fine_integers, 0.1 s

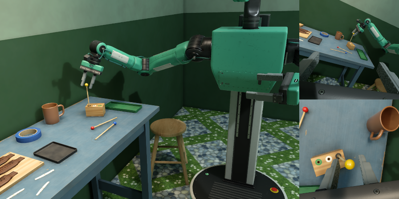R 365 -770 182, 36 -22 -91, 30 -89 33, 36. L 597 87 335, -16 -98 -7, -97 14 21, 110. Camera 1425 141 583, -84 -42 -34, -44 90 -4
36461,-77015,18202,27702,5182,4594,3598,59743,8676,33465,12522,-11837,9035,11000

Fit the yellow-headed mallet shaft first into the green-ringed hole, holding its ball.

36487,-77035,18204,27691,5183,4604,3598,59741,8684,33461,12510,-11837,9048,11000
